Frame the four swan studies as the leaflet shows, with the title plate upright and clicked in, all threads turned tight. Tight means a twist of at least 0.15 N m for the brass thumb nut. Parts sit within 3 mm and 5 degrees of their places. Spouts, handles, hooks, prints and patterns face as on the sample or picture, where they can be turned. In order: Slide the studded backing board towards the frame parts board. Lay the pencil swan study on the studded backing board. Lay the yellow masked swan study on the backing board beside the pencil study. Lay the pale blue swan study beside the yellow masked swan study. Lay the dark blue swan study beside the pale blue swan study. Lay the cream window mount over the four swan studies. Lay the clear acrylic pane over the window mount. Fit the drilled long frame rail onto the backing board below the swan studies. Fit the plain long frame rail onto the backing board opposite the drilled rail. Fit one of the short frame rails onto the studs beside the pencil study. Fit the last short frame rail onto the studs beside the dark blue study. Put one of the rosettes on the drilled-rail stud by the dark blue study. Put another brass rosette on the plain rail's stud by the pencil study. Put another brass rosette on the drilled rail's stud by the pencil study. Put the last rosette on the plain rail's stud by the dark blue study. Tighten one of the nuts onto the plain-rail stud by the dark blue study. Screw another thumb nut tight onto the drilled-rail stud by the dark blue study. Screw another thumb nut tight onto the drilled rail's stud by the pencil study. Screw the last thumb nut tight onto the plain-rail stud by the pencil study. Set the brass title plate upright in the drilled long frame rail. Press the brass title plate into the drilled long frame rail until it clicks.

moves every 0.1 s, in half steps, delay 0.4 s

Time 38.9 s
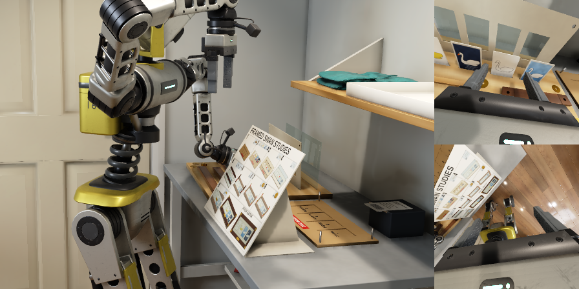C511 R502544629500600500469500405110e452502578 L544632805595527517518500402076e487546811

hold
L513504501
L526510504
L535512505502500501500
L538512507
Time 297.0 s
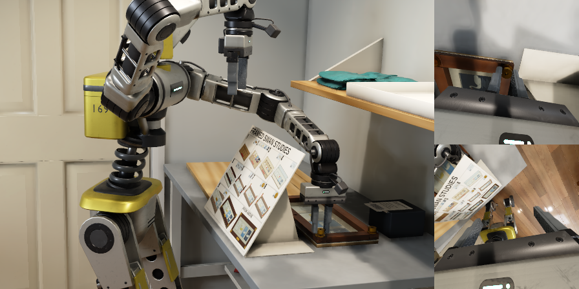C511 R512544623500600500477500403110e467502568 L571641653500600500400500495021e543565716

L500500500500598500500
L498500499500562500500
L498500499500516500510
L500500500500460500500
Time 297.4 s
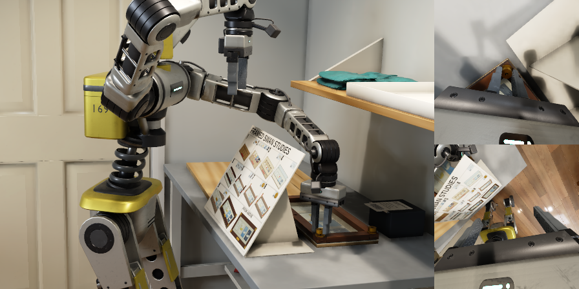C511 R512544623500600500477500403110e467502568 L571641653500600500426500567021e544565716

L500500500500416500500
L502500501500398500500
L500500500500396500500
L500500500500394500500
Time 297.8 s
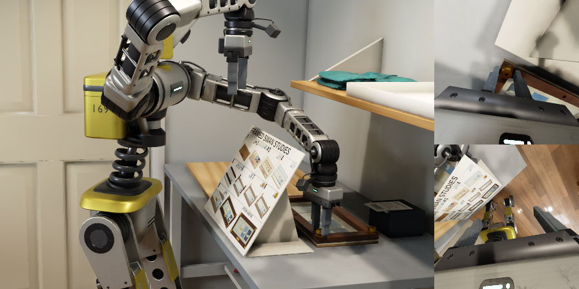C511 R512544623500600500477500403110e467502568 L571641653500600500451500587031e544565716

L500500500500394500500
L500500500500396500500
L500500500500396500500
L500500500500394500500
